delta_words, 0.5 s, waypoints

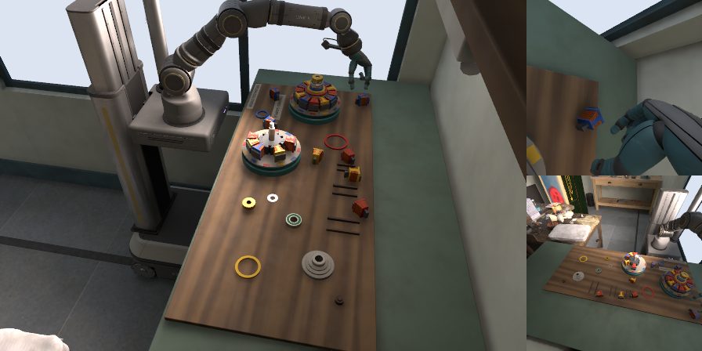R 309 670 1110, -2 88 -47, 90 22 37, 26, tips 12 13 104, 12 66 106, 5 37 62. Base. Camera 765, 0 69 72, 100 0 0

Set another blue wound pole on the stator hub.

R right 26 down 16 away 21 tipnear 3 tipleft 1 open 1t500500500i500501500m500500500 B500500500
